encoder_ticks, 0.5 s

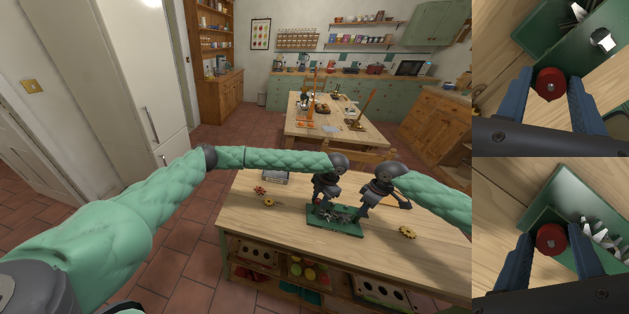R joints 56 59 -63 110 73 -93 -6, 714 -361 917, 0 0 -100, -79 61 0, 37. L joints 74 11 -86 93 74 -91 26, 712 -185 918, 0 0 -100, -82 -57 0, 37. Torso joints 726. Base. Camera 148 21 1501, 77 25 -58, 31 -95 -1
2683,2724,1335,3299,2879,994,1975,37,2891,2171,1068,3103,2889,1011,2346,37,726,0,0,2048

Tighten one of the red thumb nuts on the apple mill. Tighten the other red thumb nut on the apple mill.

2722,2732,1286,3297,2894,1012,1324,37,2844,2165,1125,3101,2845,962,2987,37,725,0,0,2048
